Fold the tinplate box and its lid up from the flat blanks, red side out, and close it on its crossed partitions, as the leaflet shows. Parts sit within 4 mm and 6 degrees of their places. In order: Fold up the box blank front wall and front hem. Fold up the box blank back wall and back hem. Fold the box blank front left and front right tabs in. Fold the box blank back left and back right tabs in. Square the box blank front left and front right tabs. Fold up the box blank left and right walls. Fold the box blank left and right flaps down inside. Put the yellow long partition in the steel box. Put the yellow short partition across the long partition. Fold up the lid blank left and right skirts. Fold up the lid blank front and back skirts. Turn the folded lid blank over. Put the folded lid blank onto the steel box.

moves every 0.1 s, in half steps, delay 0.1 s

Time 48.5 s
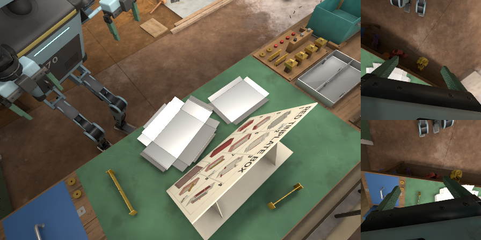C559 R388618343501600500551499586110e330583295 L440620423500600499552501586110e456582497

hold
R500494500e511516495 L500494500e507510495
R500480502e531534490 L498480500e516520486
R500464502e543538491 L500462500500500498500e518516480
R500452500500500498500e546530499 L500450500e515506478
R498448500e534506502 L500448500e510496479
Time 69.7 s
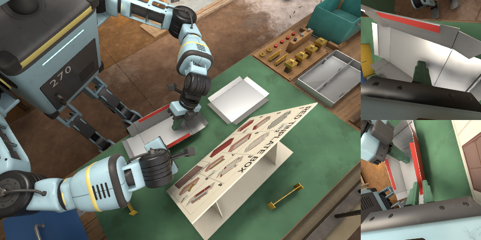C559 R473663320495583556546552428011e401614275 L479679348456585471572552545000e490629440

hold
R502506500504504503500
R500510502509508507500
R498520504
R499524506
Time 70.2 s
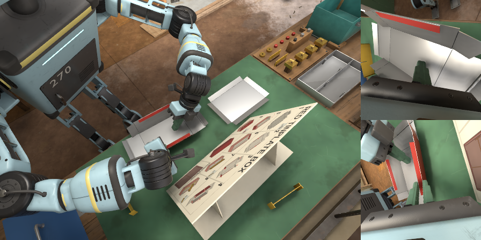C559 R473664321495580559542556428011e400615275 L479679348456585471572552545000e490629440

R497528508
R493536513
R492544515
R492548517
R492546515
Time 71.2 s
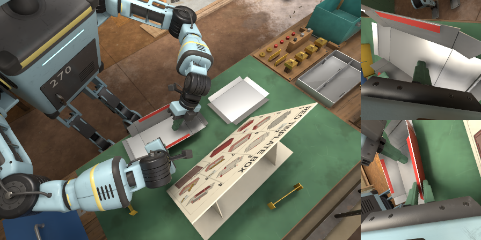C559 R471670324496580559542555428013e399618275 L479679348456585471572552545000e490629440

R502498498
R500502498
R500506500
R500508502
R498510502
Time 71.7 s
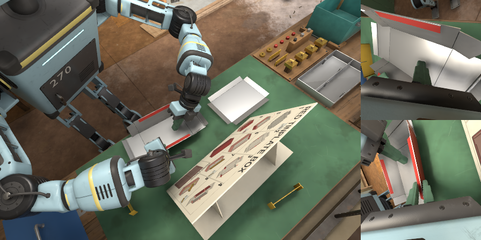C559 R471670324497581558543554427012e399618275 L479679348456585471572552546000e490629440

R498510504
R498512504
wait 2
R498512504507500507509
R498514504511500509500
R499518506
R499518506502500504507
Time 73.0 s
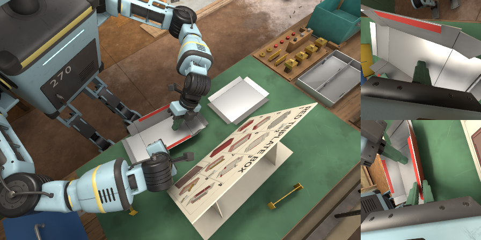C559 R472670323494579561541558429011e400619276 L479679348456585471572552545000e490629440

R500500498502500502494
R500504500504500502500
R498506502
R498508502
R498508504
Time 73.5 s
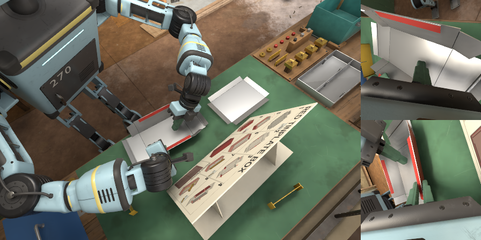C559 R472671323495579562541558429011e399620276 L479679348456585471572552546000e490629440

hold
hold
R498508504513498510510
R498510502522500515500
R497514506518500512500
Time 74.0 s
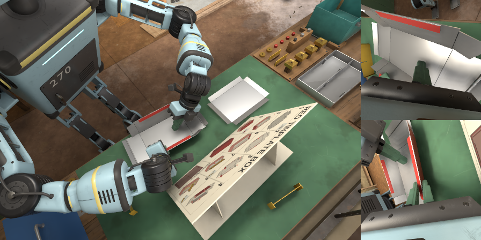C559 R472671323492575566540563433019e401622278 L479679348456585471572552545000e490629440

R500510502507500505500
R505492493
R510476483500500502479
R510482485
hold
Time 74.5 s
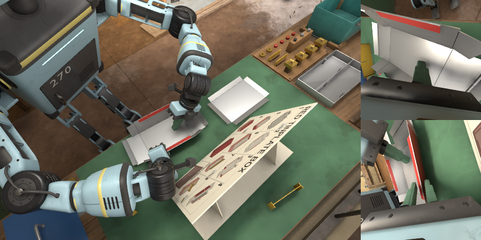C559 R472669322490572569537567436012e402621279 L479679348456585471572552545000e490629440

R502504500
R502508502
R500510502
R500512504
R499516506
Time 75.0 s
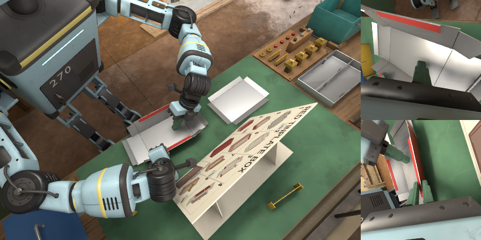C559 R472670322490572569538566436010e402621279 L479679348457585471572552545000e490629440

R497518508
hold
hold
hold
R502502500500500500500
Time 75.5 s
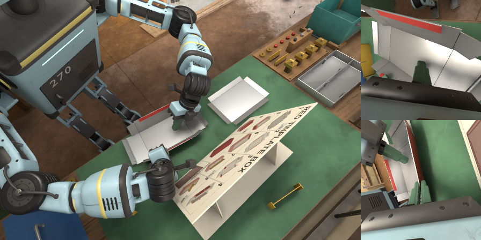C559 R472671322491573568537566435004e401621278 L479679348456585471572552546000e490629440

hold
hold
R502500502
R502502498500500500500
hold
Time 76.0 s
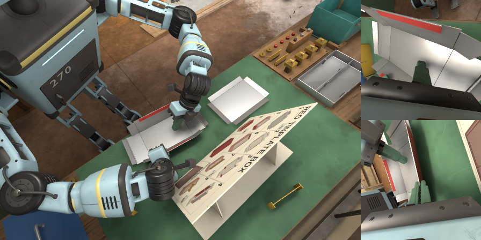C559 R472671321492574566538564433003e401621278 L479679348456585471572552545000e490629440

hold
hold
R502502500502500502513
hold
hold
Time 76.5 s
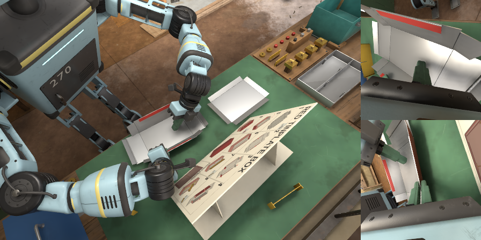C559 R472671321492575566538563433016e401621278 L479679348456585471572552545000e490629440

R502502498502500502500
hold
hold
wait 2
R504504498502500502500
R504502500506498503500
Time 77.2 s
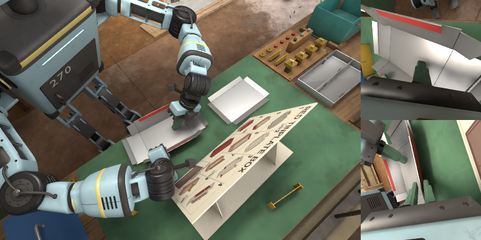C559 R472671321492574567538564433016e401621278 L479679348456585471572552545000e490629440

R502502500506498503500
R502502498504500502500
hold
hold
R501474478 L500506500
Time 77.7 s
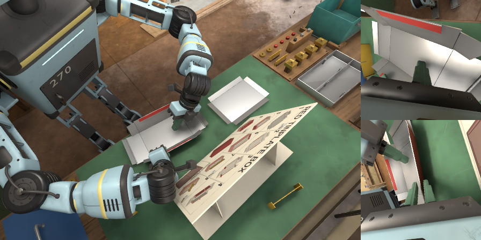C559 R472671321490571569537567436016e402622279 L479679348456585471572552545000e490629440

R496448464496496498500 L502480502504498498540
R477450491482478488500 L505460507503490494540
R459470529469460476500 L508450517503482488540
R451482548464452470500 L509454523504480485540
R454490550464452470500 L511458523507480487531
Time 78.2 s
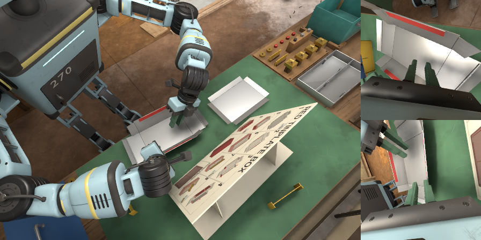C559 R466661321487583555557551436016e398613273 L480671351465589470571546553036e493624444

R452498550462452470500 L509460525507480487500
R451500548462452468540 L508464531505478487500
R449504548462452470540 L505474540505478487500e507472539
R450508550462450470534 L503484546505480487500
R452510550462450470500 L500496548505480487500
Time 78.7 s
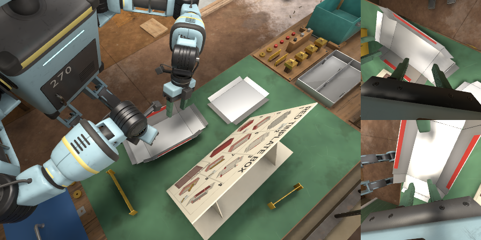C559 R453661335498599517591509459047e399606273 L482661359482593469564535569060e495617454

R451508548464452470500 L496506549507480487500
R449508548464452470500e540472535 L494514549507480487500
R453508546464456472500e547476543 L495516545505480487500
R471504530478472483500 L497510529503488492500
hold
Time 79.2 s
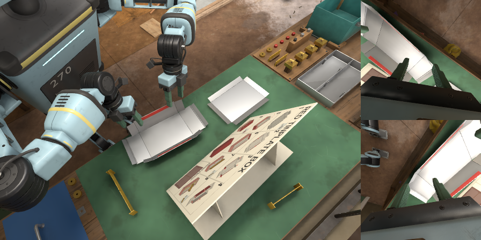C559 R441663346522597489598478501060e408601279 L481663371498596471554526580060e494616463

R500502498
hold
hold
R500500502
R500500502 L500502502
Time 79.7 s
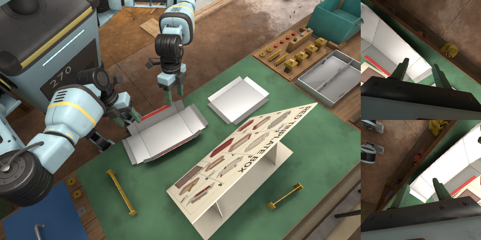C559 R439664348525596487597476506060e409601281 L481663372499596472553524581060e493616463

R498498504
hold
R498500502
hold
hold
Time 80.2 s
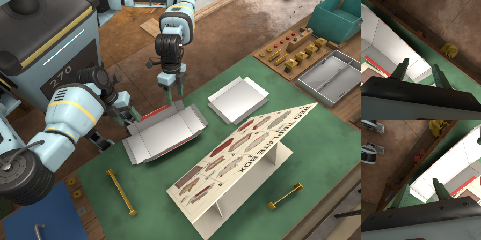C559 R439663348525596487597476506060e409601281 L481664372499596472553524581060e493616464

R503520494500502500500 L505518493502502500500
R507538489502504502500 L512534486502502502500
R506540485 L512538482502502502500
R506530485500500500495 L508528485500502500495
R505516491498494502500 L505514491502506498500
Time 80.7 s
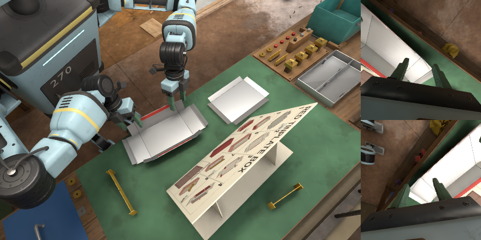C559 R441671346524596487597477504059e408605280 L483670369498596473554523581055e493619460

R503504496497488506471 L503504496503510496475
R503496496495482509500 L503496494505518491500
R507494495495474511472 L499496490505526487471
R510494497492466515500 L497496490508534485500
R508498501490460517500 L495498493510540483500
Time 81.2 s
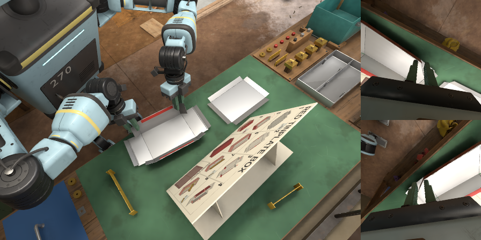C559 R442671344517598486596487524014e408602280 L484670367503598478571513569013e494618456

R509500505490460517497 L491498495510540483500e507482471
R509498505492462517493 L491498495508538483487
R506498503495476511488 L494498497507524489500
hold
hold
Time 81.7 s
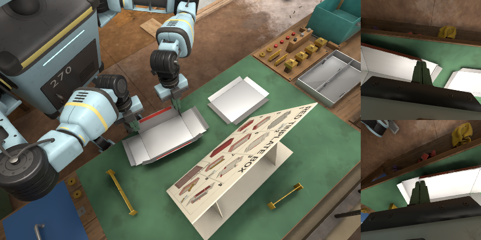C559 R443670345509598484588500548000e412600284 L482670366509598483587501550000e495615451

L502502500500500500500
hold
R498500498500498500500 L500500502502498500500
R495500489500486500500 L487500508502486498500
R493500479500474500500 L473500513502474498500
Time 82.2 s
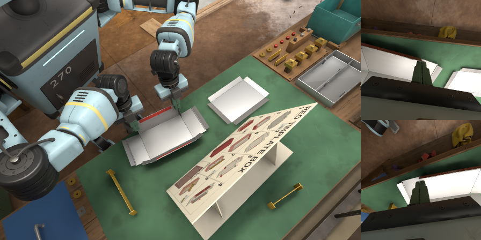C559 R443670344510598484586500552000e411600283 L481670367510598483585501553000e495615451

R491500477500470500500 L469502514502472500500
R493500479500476500520 L475500509500476500520
R497500488500486500500 L487500506502486500500
R500500496
hold
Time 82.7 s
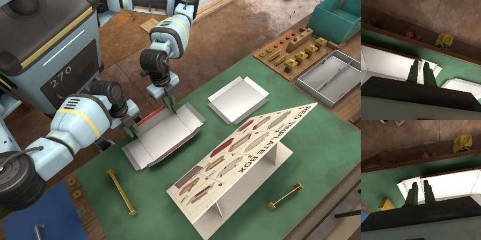C559 R442670340512598486575500566020e407598279 L476670369512598486575501567020e495617450

R503496496502500500540 L502498496500502502540
R521478475512490503500 L519478478505510509500
R539462455521478508500 L539460455510522519500
R547464442530470513500 L550462444515530526500
R547476442534466514500 L552476445518534532500
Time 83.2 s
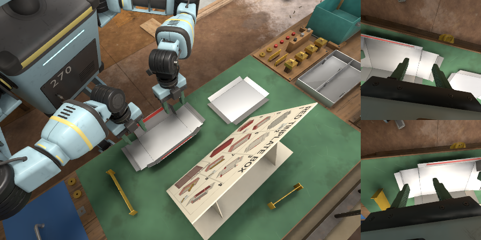C559 R449664332508600501566494575060e398596271 L483664361498600492583506555060e495613442

R542488447534466512500 L549488452516534532500
R536500451529470511500 L543498457513530529500
R533506454527472511500 L542504461513526525500
R529506460521478510500 L538506465510522519500
R526506467515484506500e509510507 L533506470507516511500
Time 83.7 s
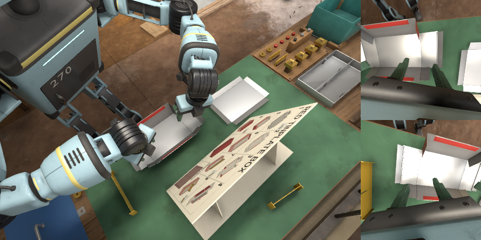C559 R459663319494596528545477586060e394603269 L495663349472596509591523533060e491611419

R523506471510488503500 L531506472505512509500
R522506469510488503500 L531504472505510509500
R519506474508490503500 L523504477505508505500
L513504488502504502500
R502500498 L506502499
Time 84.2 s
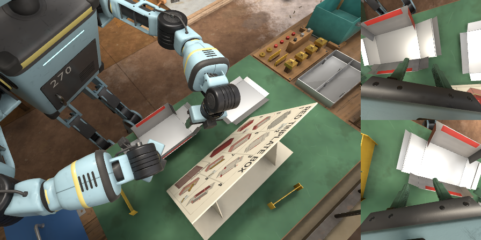C559 R464664312489593536538471588060e397605271 L500664343466593516592529527060e484610404

R500498500500500500500
hold
hold
hold
hold
R500500498
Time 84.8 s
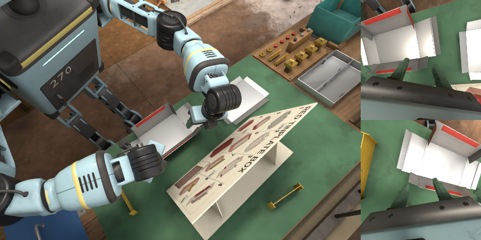C559 R464664312489593536538471588060e397605271 L501664344466593516592529527060e483609403

hold
hold
hold
R497506494500506502500 L498506486502506500500
R493514493502510502500 L497514474502512502500
R490522497502508502500 L490520483
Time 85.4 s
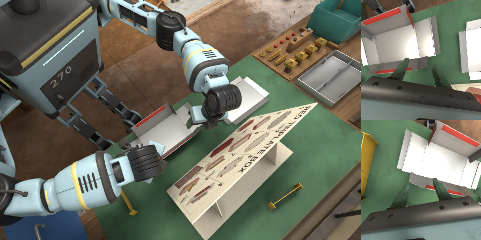C559 R464665311489593536539471587060e397605271 L501664343467593517592529526060e481609400

R489524507 L490522503
R490524517 L492524517
R490522517498502500495 L490524517500500500495
R491514509498506502500 L491514509502496498500
R494502503497510504475 L495504505505490493472
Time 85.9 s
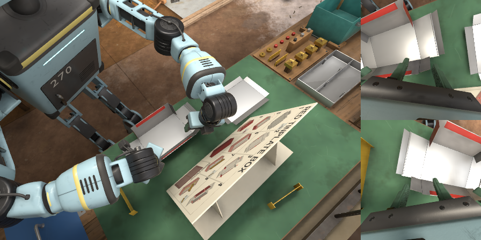C559 R461671314489592536544471585055e395608270 L498671343467592519593529522055e481613401

R497496504491516509500 L497496504507482489500e514490514
R499492510490524513471 L492494503509478487471
R503494512488530516500 L490494499512470484500
R507496507484536518500 L489496495516464482500
R509498507482536520500e531480521 L491498493518464480500
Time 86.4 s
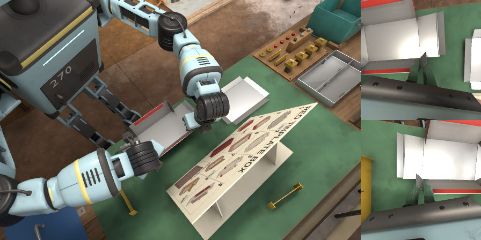C559 R460671315485594531563485576013e398606272 L497670344474594521589514544013e483611404

R507498507484534520487 L491498493516466480487
R505498505491522511500 L493498495509478489500
R502498500497508504500
hold
hold
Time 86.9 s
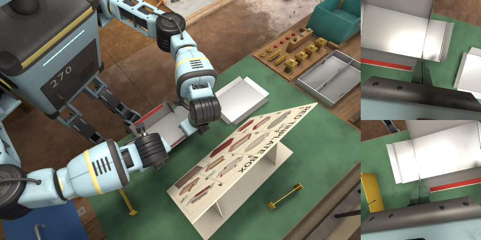C559 R461670316480595526578500562000e402603274 L496670343479595525579501561000e482611402

R500500502
hold
hold
R497500504489500489500 L497502504489500489500
R495498509478500481500 L493502509477498479500
R493500511469500476500 L491500513471498473500
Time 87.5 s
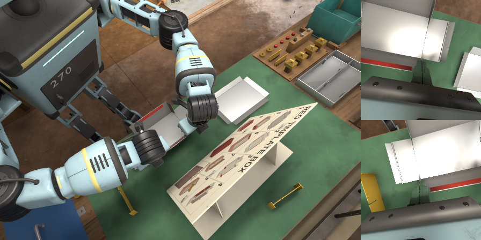C559 R461670316485597520578499562000e401603274 L495670343484597519579500561000e484611405

R491502511464500472500 L490502513466498472500
R491502511464498470500 L489504511464500470500e530500585
R491500513464498470500 L489504511464500470500e523498578
R493500513468498472500 L489504511469500474500
R495502511473498477500 L491504509473498479500
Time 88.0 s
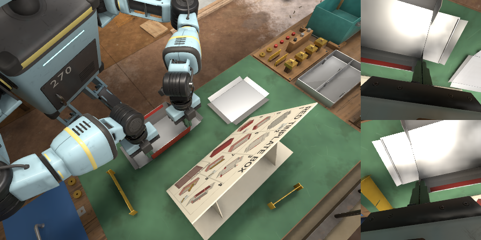C559 R458671320513598486578499563000e401594274 L492670347513598485578499563000e494612432

R497500506482498484500 L495504505482500486500
R500500504493500493522 L496504500493500495522
L498504498500500498500
hold
L502500500
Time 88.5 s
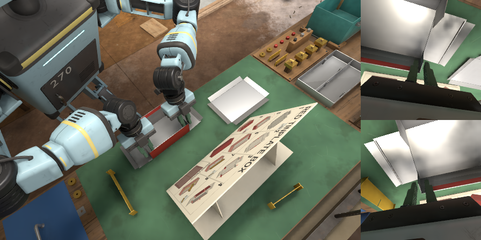C559 R458671321519596478578499563022e403594275 L491671348519595477577499563021e495613436

hold
R486500514500498502500 L488498516502498504500
R466500538503498506500e511494511 L469498540505496507500
R454498556505498509500 L455498560505496509500
R453496560507496509500 L451498564505496509500
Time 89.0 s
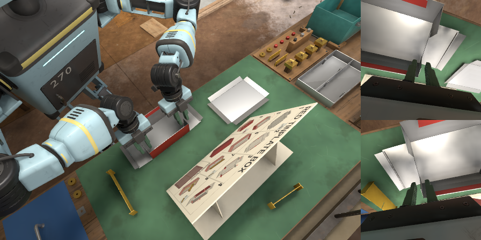C559 R452671328516597480577500564022e405593277 L486670355516597480576501565022e495613441

R453496562507496509500 L451498562507496509500
R453498560507498509500 L453498560507494511500
R465498542505498507500 L465500544e501496528
R484498520502500504478 L484500520502498504478
R497500504502500502500
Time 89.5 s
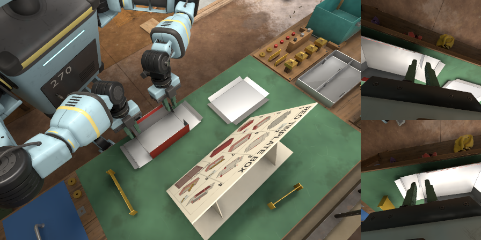C559 R442670340510598485575502566018e408594280 L476670368510598485574503568015e496613449

hold
hold
hold
R506502497507502505500 L503502496507502505500
R509504493518504512500 L509504491518504512500
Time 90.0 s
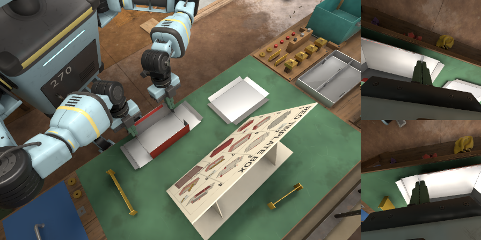C559 R442670340508599487575502566000e408595279 L476670368508599487574503567000e496613448

R513506488524506517500 L512506484526506519500
R514508486529508521500 L514508482529508521500
R515508488529508523500 L514508484529508521500
R513510488529508521500 L514510484529506521500
R511510489526506519500 L510508487526506519500
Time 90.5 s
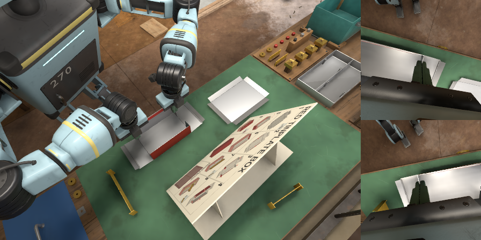C559 R445671337490599512579500562000e401601274 L480671364490599512578501563000e495612433

R509508491522506515500e491518495 L509508489522506515500
R507506493513506510500 L505506493513504509500
L502504498504502503500
hold
hold
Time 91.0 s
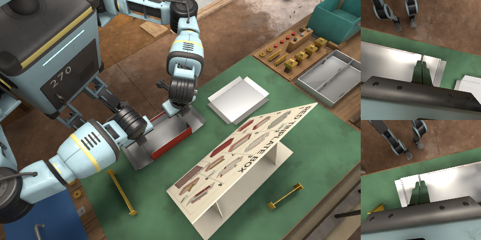C559 R446672336483596524580500560000e400603273 L481672362482596523580500560000e493613426

R504506498509500507500 L502506498509500507500
R505508495516500512500 L502508496518500512500
R503506496513502510500 L502506496513500509500
hold
hold
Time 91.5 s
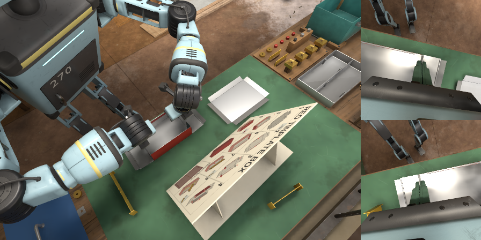C559 R447673335477592532580499560000e399606273 L482672361477592531580500560000e491614421

L500500500
hold
hold
hold
L500500500500500500520
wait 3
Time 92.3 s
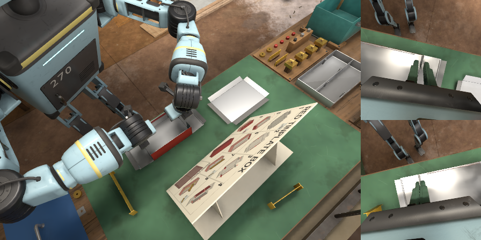C559 R447673335477592532580499560000e399606273 L482672361477592530580500560020e491614421

hold
L505504487481498496500
L511508473459496491500
L514510464446496488500
L514508462446496486480
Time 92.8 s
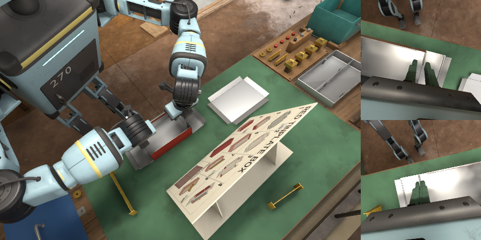C559 R447673335477592532580499560000e399606273 L484674356482598506579511560020e493615430

L504518469463498490500
L494532483
L491534491496500500500
R500504500498500500500 L498526496
R498502502491500495500 L500514500
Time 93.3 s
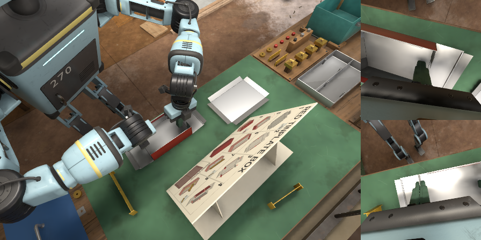C559 R447673335477592532580499559000e399606273 L483679352486598489579518559000e493620435

R498500502485500490500
R498500502487500491500
hold
hold
R500502500498500500520 L502494502
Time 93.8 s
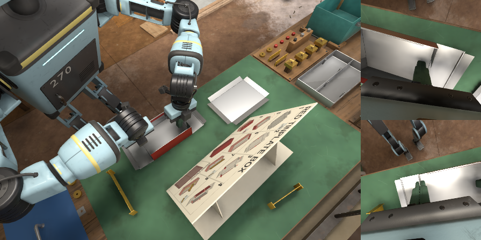C559 R446672336482595525580500559000e400604273 L483680352486598489579518559000e493620435

L504478502502502500500
L504466502503502496500e505474495
R502498496498500498500 L507464505503500494500e507468495
R512494468493500495500 L527470521505500493500e507474511
R517488440487500490480 L551476536507500493500
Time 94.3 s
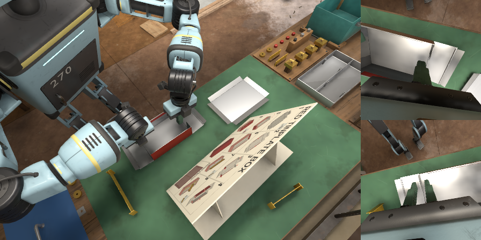C559 R447672333483596522580500559020e399603272 L486672354490599492580513559000e494615435

R492486434482500488500 L564482543505500493500
R457492443482500488500 L562492545505500493500
R437496447484500488500 L562498547505500491500
R436504451484500488500 L558508543507500491500
R456530467484500488500e462498482 L538536530507500493500
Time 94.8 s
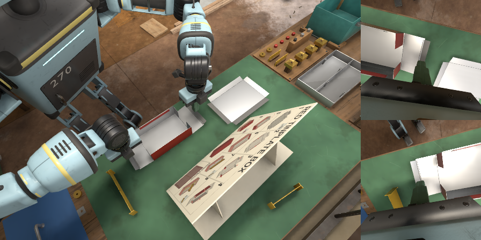C559 R439670319494599509581500559000e388599265 L501670365496600496580505559000e496612443

R480554484485500490500 L516556512505500493500
R498542498489500495500 L500544498
R509516507 L491514491
R516500512 L484498488e501492490
R516496512 L482494488
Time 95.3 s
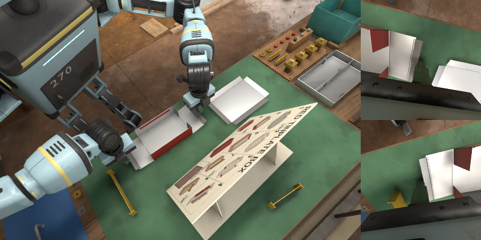C559 R436678316499600499581501559000e386600264 L504678367500600500580500559000e495615443

R516486512502500498500 L482484486
R518474514 L480474484
R522466517 L476468481
R529462521 L471464479
R533464524 L467468476
